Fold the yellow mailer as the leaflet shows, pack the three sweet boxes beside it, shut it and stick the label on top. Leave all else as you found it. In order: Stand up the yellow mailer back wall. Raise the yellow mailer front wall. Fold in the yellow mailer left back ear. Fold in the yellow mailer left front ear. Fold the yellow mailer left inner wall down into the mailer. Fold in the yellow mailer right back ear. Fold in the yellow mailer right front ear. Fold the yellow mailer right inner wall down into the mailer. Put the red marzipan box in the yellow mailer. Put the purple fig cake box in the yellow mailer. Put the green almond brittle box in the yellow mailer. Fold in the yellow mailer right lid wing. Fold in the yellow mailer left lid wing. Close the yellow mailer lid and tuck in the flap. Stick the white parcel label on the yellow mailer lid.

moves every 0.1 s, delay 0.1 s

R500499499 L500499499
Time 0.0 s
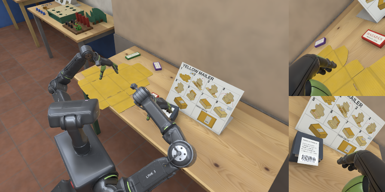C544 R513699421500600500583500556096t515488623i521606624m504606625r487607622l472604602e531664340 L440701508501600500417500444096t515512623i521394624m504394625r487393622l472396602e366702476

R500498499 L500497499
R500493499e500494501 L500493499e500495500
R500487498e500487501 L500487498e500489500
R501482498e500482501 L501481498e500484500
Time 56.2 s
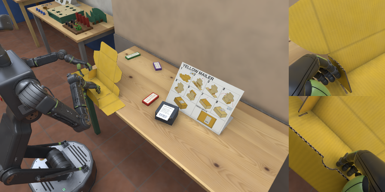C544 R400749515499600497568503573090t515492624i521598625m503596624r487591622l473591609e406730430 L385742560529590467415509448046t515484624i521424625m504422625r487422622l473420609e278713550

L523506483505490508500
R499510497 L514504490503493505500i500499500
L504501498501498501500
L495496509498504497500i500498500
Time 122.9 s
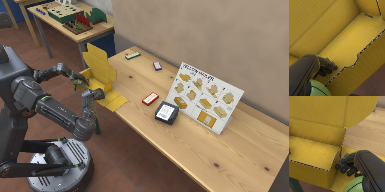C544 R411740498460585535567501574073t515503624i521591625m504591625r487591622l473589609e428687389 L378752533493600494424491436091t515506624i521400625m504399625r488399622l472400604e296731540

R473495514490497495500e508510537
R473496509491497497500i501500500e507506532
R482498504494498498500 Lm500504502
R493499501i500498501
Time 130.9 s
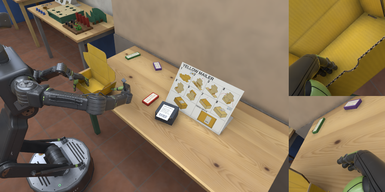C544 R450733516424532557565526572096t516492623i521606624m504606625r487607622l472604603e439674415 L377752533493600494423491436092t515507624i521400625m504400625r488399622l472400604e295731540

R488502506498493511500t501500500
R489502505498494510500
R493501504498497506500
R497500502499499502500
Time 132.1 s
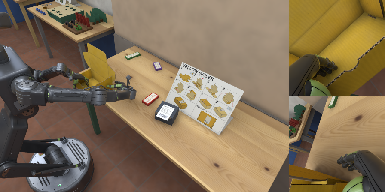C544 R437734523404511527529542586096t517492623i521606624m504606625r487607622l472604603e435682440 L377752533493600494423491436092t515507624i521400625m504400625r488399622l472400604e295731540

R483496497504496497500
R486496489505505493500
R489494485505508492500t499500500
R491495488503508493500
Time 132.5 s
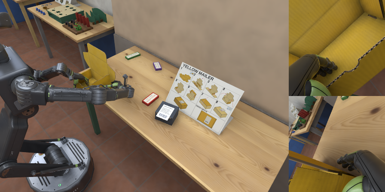C544 R431732522404513523526536589096t516493624i521606624m504606625r487607622l472604603e437680434 L378752533493600494423491437091t515507624i521400625m504400625r488399622l472400604e295731540

R492497495500509495500t500499499 Lm500495502
R493498500499511497500
R493499502498511499500r501497500
R494499502498511499500
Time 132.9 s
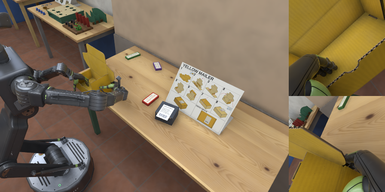C544 R428731519409520537542532585096t515493623i521606624m504608625r487609621l472604603e439676420 L378752533493600494423491436091t515507624i521400625m504401625r488399622l472400604e295731540

R494500503498510498500m501498500r501496501
R494500504499510497500t501500500 Lm500494501
R494501504499510497500m500499500r500496501
R492502504500509496500 Lm500493501
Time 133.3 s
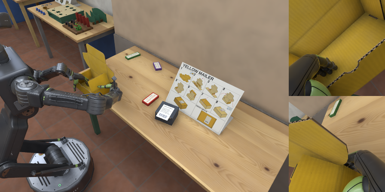C544 R426731520418524551557531576096t514491622i521606624m505606625r488607621l472604603e438675413 L378752533493600494423491436091t515507624i521400625m504401625r488399622l472400604e295731540

R491503505502508495500t502501501m500501500
R492504504503507494500
R493505503504506493500r500499501
R493505503505506494500
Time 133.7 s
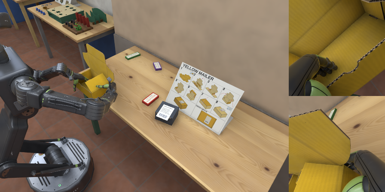C544 R425732521425528560566524571096t519489623i521607624m504606625r488605622l472604603e436680407 L377752533493600494423491436091t515507624i521400625m504400625r488399622l472400604e295731540

R495505503508504500500r500501500
R499506503512502506500t495503500
R501506503514502509500i500498501r500502499
R503506502514502509500t493504500
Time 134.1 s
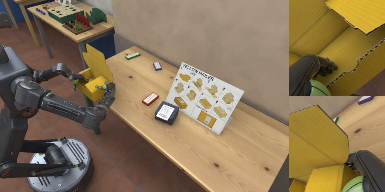C544 R424733522427516567569517571096t520489623i521607624m504607625r488606622l472604603e431693404 L377752533493600494423491436092t515507624i521400625m504399625r488399622l472400604e295731540

R503506502511502503500
R503507502507502498500t491503500
R502506501503501497500t490503500
Rt489504500 Lm500495502
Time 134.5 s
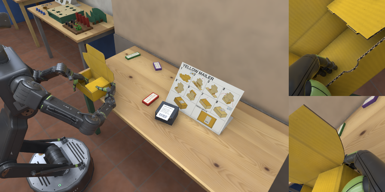C544 R425733522428503569569509572096t521489622i521605624m504607625r488607621l472604603e427700405 L377752533493600494423491436092t515507624i521400625m504399625r488399622l472400604e295731540

Rt488504500
Rt487504500
Rt486504500
Rt486504500 Lm499495501
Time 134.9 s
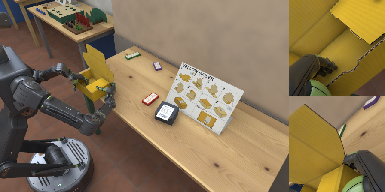C544 R425733522428504569569509572096t520490622i521605624m504607625r488607621l472604603e428700404 L377752533493600494423491436092t515507624i521400625m504399625r488399622l472400604e295731540

Rt486504500
Rt486505499i500501500
Rt486505499
Rt486505499 Lm500496501
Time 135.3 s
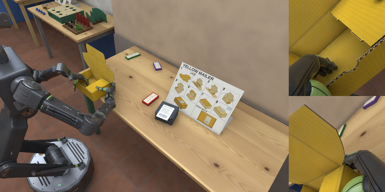C544 R425733522428504569569509572096t517489623i521606624m504607625r488607621l472604603e428700404 L377752533493600494423491436092t515507624i521400625m504399625r488399622l472400604e295731540

Rt486505499
Ri501500500
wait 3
Lm500497502
Rt485504499
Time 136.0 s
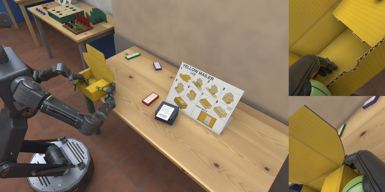C544 R425733522428504569569510571096t516490622i521605624m504607625r488607621l472604603e428700404 L377752533493600494423491436092t515507624i521400625m504399625r488399622l472400604e295731540

Ri501501499
hold
R502506501
Ri501502499 Lm499497502
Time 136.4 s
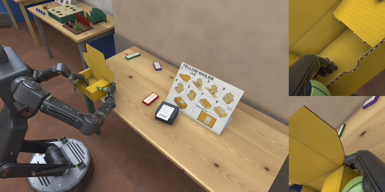C544 R425733522428504569569510571096t516489622i521604625m504607625r488607621l472604603e428700404 L377752533493600494423491436092t515507624i521400625m504400625r488399622l472400604e295731540

Ri501503499
hold
Ri501503499
hold
Ri500502499 Lm500497501
hold
Rt487504499
hold
Rt488504500
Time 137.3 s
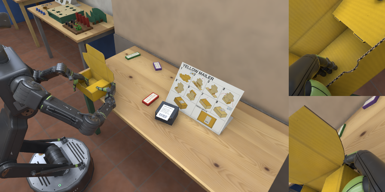C544 R425733522428504569569510571096t516490622i521605624m504607625r488607621l472604603e428700404 L377752533493600494423491436092t515507624i521400625m504399625r488399622l472400604e295731540

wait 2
Rt488505500
Rt489506500
Rt489505500 Lm500498502
hold
Rt490505500
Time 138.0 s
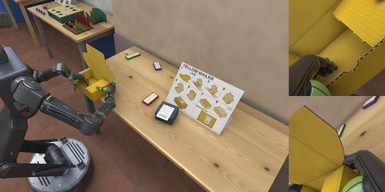C544 R425733522428504569569509571096t516489623i521605624m504607625r488607621l472604603e428700404 L377752533493600494423491436092t515507624i521400625m504400625r488399622l472400604e295731540

Rt490505500
Rt491505500
hold
Rt492504499
hold
Rt493503499
Rt494503500
Rt500502500
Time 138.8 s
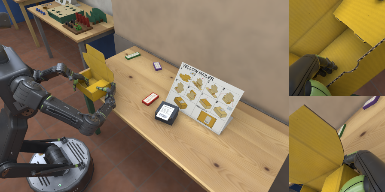C544 R425733522428504569569509571096t517489622i521606624m504607625r488607621l472604603e427700404 L377752533493600494423491436092t515507624i521400625m504400625r488399622l472400604e295731540

Rt500503501i499503498
Rt495503500
Rt492504501
hold
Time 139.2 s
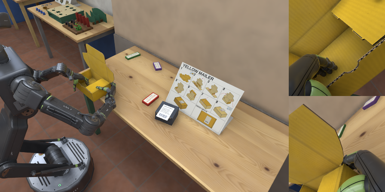C544 R425733522428504569569509571096t521489622i521605624m504607625r488607621l472604603e427700404 L377752533493600494423491436091t515507624i521400625m504400625r488399622l472400604e295731540

Ri500504498 Lm499497501
hold
Ri500505497 L496502500
L494487498i500499500e509496505
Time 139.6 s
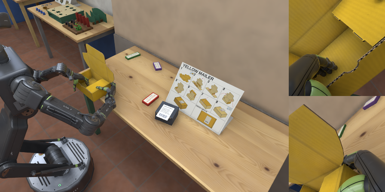C544 R425733522428504569569508572096t519489623i521605624m504607625r488607621l472604603e427700404 L377752533493600494423491436092t515507624i521400625m504400625r488399622l472400604e295731540

L496473499495501500500t500501500m499499501r500499500
Ri501502499 L499464498494502493500m500501500
Ri501500500 L500463497493502489500m501502499
Rt493504500 L501464496492502487500
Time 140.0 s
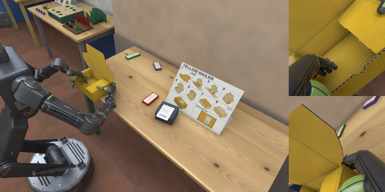C544 R425733522428504569569509572096t520489622i521605624m504607625r488607621l472604603e427700404 L377740531498599487422490439094t515508624i521399625m503397626r488398622l472400604e298730542

L506468492492502487500
L513475486493502487500
L521484481493502487500
Ri500503499 L525493478493502487500
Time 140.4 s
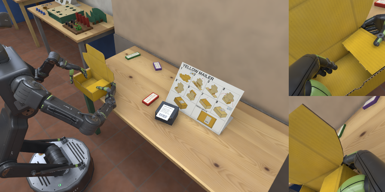C544 R425733522428504569569509572096t519489622i521604625m504607625r488607621l472604603e427700404 L381728528515596477419498441094t515508624i521399625m504399625r488398622l472400604e299730541

L528498476493502487500
L528500476493502486500e500506486
Ri500501500 L519506484495502490500e493503494
Ri500499500 L506512496498501495500e487502498
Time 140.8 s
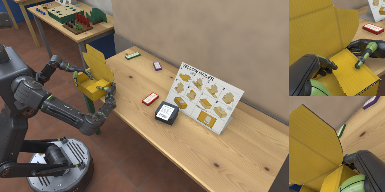C544 R425733522428504569569509572096t519489622i521607624m504607625r488607621l472604603e427700404 L394726517532589467418508443094t515508624i521399625m504399625r488398622l472400604e301733534

L498516503e484503499
L495517505e484502500
L499521505
L504526505
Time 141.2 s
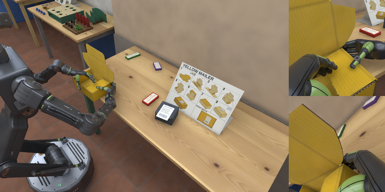C544 R425733522428504569569509572096t519489622i521605624m504607625r488607621l472604603e427700404 L395733516535587465418511444094t515508624i521399625m504399625r488398622l472400604e295734533

L507527500502500502500
L509524494504499505500
L510520488506499507500e516501494
L511517483507500507500e521498500
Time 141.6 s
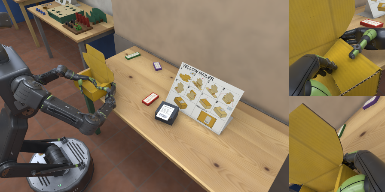C544 R425734522428504569569509571096t518490622i521605624m504607625r488607621l472604603e427700404 L398744516533589468418510444093t515508624i521399625m505399625r488398622l472400604e294735530

R500501500498499503500 L507507489e515497504
R500498500494497508500 L500495500499500500500e502497506
R502497499494493508500 L496491505497500498500i501502501
R505497499498488505500t498501500 L497494503i501502501
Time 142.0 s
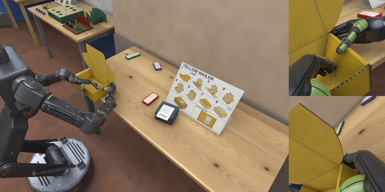C544 R425733522425503567566518573096t514492622i521605624m504607625r488607621l472604602e431695407 L400747513528592472418508444094t515508624i520399625m504399625r488398622l472400604e298734532

R506499499502485503500t501497501 L498498501
R507499498503484502500t502497501i500497501m500498500r500498500l499499501
R506500498502486498500t502500501i500495502r500496500l499498501
R505500500501489493500t501511503i500490503m500496501l500498501 Li500501499
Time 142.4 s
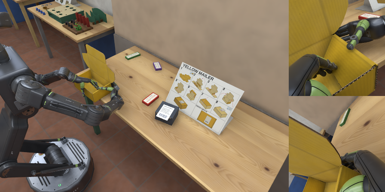C544 R428733521414498551550519585096t514490624i521605624m504606625r488607621l472604603e433693415 L400747514529591471418508444093t515508624i521399626m504399625r488398622l472400604e298734532

R504501501500491490500t500501500i500499500m500497500
R504502502501492489500
R502503502504497489500i500504499 Li501500500
R498504503507504489500t498498500
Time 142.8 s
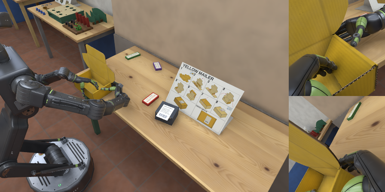C544 R430734520408509538538512591094t516493624i521600625m504602625r488603621l472602604e434691423 L400746514529591471418508444093t515508624i521400625m504399625r488398622l472400604e298734532

R495504503507509492500t499500500 L501501497501500501500
R494502503504510496500 L504503492503500502500i500499500
R495500502502508499500 L504503492503501502500
Rt499504501
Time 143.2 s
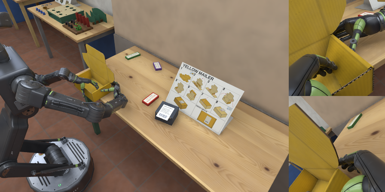C544 R429736522413516547548500588096t516488623i521602625m504602625r488603621l472602604e433694418 L401748512527592473418508444093t515508624i521400625m504399625r488398622l472400604e300734531

Rt499505502
Rt499506502
R497499502
R497499502t498506501 L500499498500500500500i502500501
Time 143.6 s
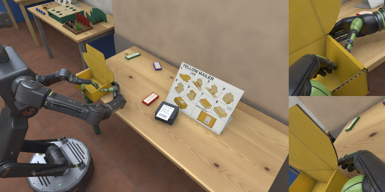C544 R429736522415516550551499586096t516489623i521602625m504602625r488603621l472602604e432695416 L401748512526593474417508444094t515508624i520399625m504399625r488398622l472400604e301734531

R497499502500502500500t498506501 L502499495501500501500
R496499502500504500500t498506501 L504499492502500502500
R496499502500504500500 L506499490
R495500503500504500500t499507502 L507500488i504501500
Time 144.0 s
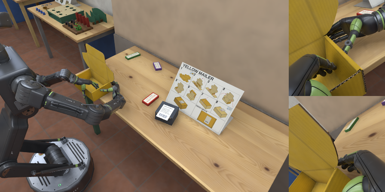C544 R429736522416516552553499585096t515490623i521602625m504602625r488603621l472602604e432695415 L402748510525594477418508443094t515508624i517399625m504399625r488398622l472400604e304735528

R494500504501504500500 L507500487
R492500504501504500500t500509503 L508500487
R491500505500504500500t500511503 L509499486i510501501
R489501506501505500500t500513503 L509500486i512500501
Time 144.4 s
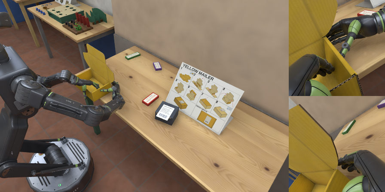C544 R430736522418516555556499583096t514487622i521602625m504602625r488603621l472602604e432695414 L404747508526594478420508441093t515508624i513400625m502399625r488398622l472400604e306735526

R488501507501505500500t501515504 L509500486i514499501
R486501507501505501500t501517505 L508501486i515499501m501499500
Rt501518505 L506503489i516499501m501499500
Rt502519505 L503505492i515500501
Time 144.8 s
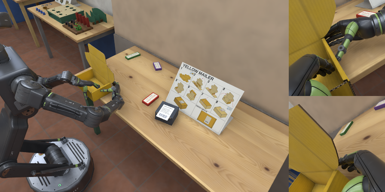C544 R430736522420516558559500581096t513485622i521602625m504602625r488603621l472602604e432695412 L407748506526594479420508441093t515508624i515400625m503399625r488398622l472400604e309735524

Rt503520505 L503508492m501499500
R489501508501502500500t503521505 L502509493i516499500
R491501507501499500500t504521505 L500507496i517500500m501500500
R493500507500495500500t504522505 L497504499i517501500
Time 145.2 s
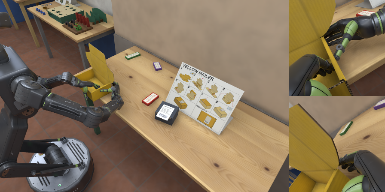C544 R430736521420517557558500581096t513487623i521602625m504602625r488603621l472602604e432695412 L406749506527594479420509440094t515508624i516398625m503398625r488398622l472400604e307735524

R496497506497492500500 L495502500i516503501
R498494504493492501500t503520504 L495499500i514505501
R498493503491497503500 L496498499i510508502
R497492502491500504500 L496499497i508510502
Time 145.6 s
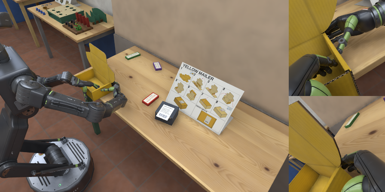C544 R430736521413519545546505588092t514495625i521602625m504602625r488603621l472602604e434691418 L405750508526594477419508442096t515508624i527393624m504399625r488398622l472400604e305735526

R497491501491500505500t504513502 Li505510502
R497491502490502505500t504506501i500504499m500504500r500504500l500503499 Li503508502
R493491501490506502500t504501500 Li501505501
R489490501490510498500t506498500e506475486 L500500498i500503501
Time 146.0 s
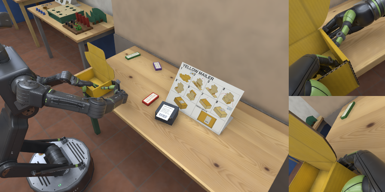C544 R430733521411520541545521587087t513501626i521603625m504603625r488604621l472603603e436684418 L404750508525594477418508443092t515508624i531401626m504399625r488398622l472400604e304735527

R488492503493511493500t508496500e505476488 Li499501500
R489495505496510492500t510494500e503483493 Li499498499
R491498505498506496500t513494499 L499502497499502501500i500495499
R492500504t514495500 Li501492498m501499500
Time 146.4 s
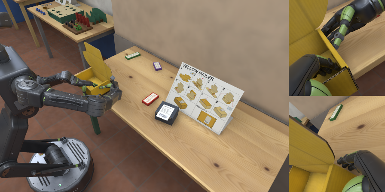C544 R428732521420533551559524577096t508494624i521606624m504606625r488607621l473603603e438675413 L404749508526594477418509443089t515508624i525408627m504400625r488398621l472400604e304735527

R493508504t515496500 Li501490498r500501500
R493514504t515496500 L501502498i501489498m501499501
R493518503t513498500 Li500488498m500499501
R493516503 Li501489497
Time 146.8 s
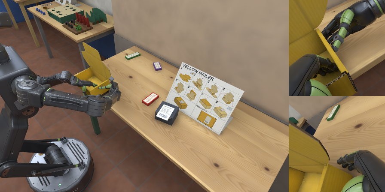C544 R428736521420533551559524577096t517487623i521606624m504606625r488607621l473603603e438678414 L403750508525594477418508443091t515508624i522404627m505399625r488398621l472400604e304735527

R493509502 Li503490497m499501500
Rt499506502 Li505491497r499501501
Rt496508503
Rt497508503
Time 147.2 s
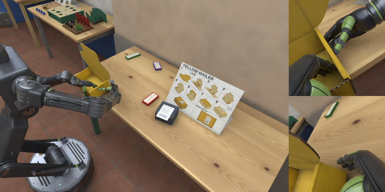C544 R428740522420532551559525577096t525483621i521606624m504606625r488607621l473603603e437681415 L403750508524594477418507443093t515508624i518400626m504399626r488398622l472400604e304735527

Rt495509503 Li506492497
Rt495510503 L501497498i507492497
Rt494511503 Li507492497r501500500
Rt493511503 L500496499i508492496
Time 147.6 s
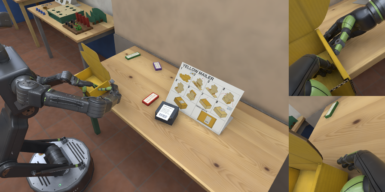C544 R427740522420532551559525577096t522484622i521606624m504606625r488607621l473603603e437681415 L403750508524594476418506443093t515508624i518399626m504399626r487399622l472400604e304735527

R495501503t493511503 L499496500i508492496e500499507
R497501503t494510503 L497497502i509492496
R499500502t495509502 L496498503500502499500t500499500i506494497m500501500l500498499
R504498499t497508502 L493498506502502504500t500495501i501498500l500500501
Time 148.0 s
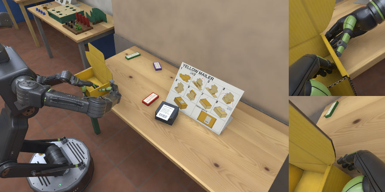C544 R427740522420532551559525577096t515488623i521606624m504606625r488607621l473603603e437681415 L402750509524594476418506443094t515508624i521397625m504399625r488399622l472400604e303735529

R509496496 L490497511505501511500t500490502i498503501m500502500
R514494490500501499500t501502501 L488496516507500515500t499500500i497502500m501500500
R517493485t502494499 L487496516508500516500t500503500i498503501
R517493483t503493498 L487496515508500516500e520487515
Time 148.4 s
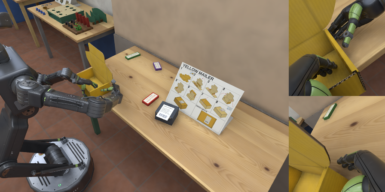C544 R431739520421533552560525576095t512496625i521606624m504606625r488607621l473603603e437680413 L398750514510598482417498444087t515501625i521398626m504400625r488399622l472401605e307733532

R518493483t502494498 L488497514507500516500l500498499e521483521
R519491481 L492503510505500511500i500499499e512489515
R520489478 L496510504m499500500e501498504
R522487475t500499500 L498509501i500500499
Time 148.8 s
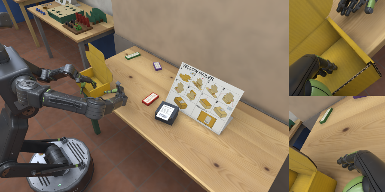C544 R441736511421533552560525576096t515489623i521606624m504606625r488607621l473603603e437676407 L393750520489599492419486443091t515506625i521401626m505400625r488399622l472400605e314728538

R521487476 L499503500
R514492484 Lt500501500r500502499l500501500
Lt500494501m500502500r500504499l500503501
R500499500
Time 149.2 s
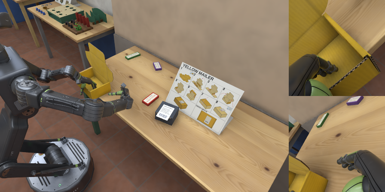C544 R449732502421533552560525576096t515488623i521606624m504606625r488607621l473603603e437673404 L393751520489599492419487443090t515507625i520404627m504400625r488399622l472401605e314728538

hold
hold
hold
R498498501 Lr500501500
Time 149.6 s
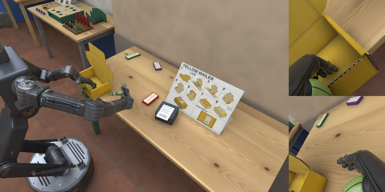C544 R449732502421533552560525576096t515488623i521606624m504606625r488607621l473603603e437673404 L393751520489599492419487443082t515500626i520404627m504401625r488403621l473406607e314728538

R497497500 Lt500499500i500497499m500502500l499497499
Lt500498500i500498499r500496500l499493497
Lt500496501m500501501
Li500498500
